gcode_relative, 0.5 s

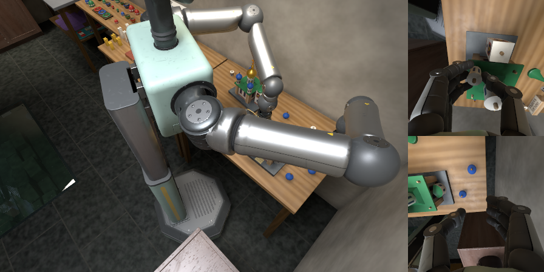R 524 -322 1032, 0 0 -100, 36 -93 0, 39, tips 0 -29 145, 23 27 147, 0 28 147, -23 28 146. L 385 -79 950, -2 -2 -100, 92 38 -3, 20, tips 0 17 144, 23 -13 145, 0 -20 147, -23 -12 145. Base. Camera -33 -574 1865, 16 54 -82, 93 -36 -5

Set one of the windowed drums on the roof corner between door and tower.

T1 G91 G1 X0.0 Y0.0 Z0.0 A0.0 B0.0 C0.0 S39.4
T2 G91 G1 X-0.5 Y0.5 Z-10.5 A-0.8 B1.2 C0.1 S4.7
